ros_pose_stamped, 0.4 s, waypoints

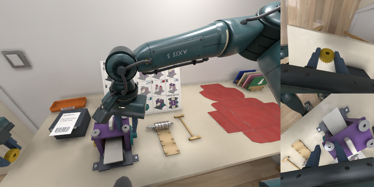R 333 0 1024, -1 2 -100, 31 95 1, 38. L 333 384 950, 1 0 -100, 100 5 1, 37. Base. Head -8 35. Camera 117 -12 1305, 81 -11 -57, -14 -99 0
right_pose: {position: {x: 0.3333, y: 0.0003, z: 1.0236}, orientation: {x: -0.157, y: -0.988, z: -0.008, w: 0.004}}
right_gripper: {position: 0.0377}
left_pose: {position: {x: 0.3332, y: 0.3838, z: 0.9504}, orientation: {x: 0.688, y: 0.725, z: 0.002, w: 0.004}}
left_gripper: {position: 0.0371}
base: {forward: 0.0000, left: 0.0000, turn_left: 0.000}
head: {pan: -0.139, tilt: 0.609}

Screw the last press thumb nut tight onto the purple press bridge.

right_pose: {position: {x: 0.3451, y: 0.0006, z: 1.0231}, orientation: {x: -0.097, y: -0.995, z: -0.005, w: 0.004}}
right_gripper: {position: 0.0373}
left_pose: {position: {x: 0.3330, y: 0.3838, z: 0.9507}, orientation: {x: 0.688, y: 0.725, z: 0.002, w: 0.004}}
left_gripper: {position: 0.0003}
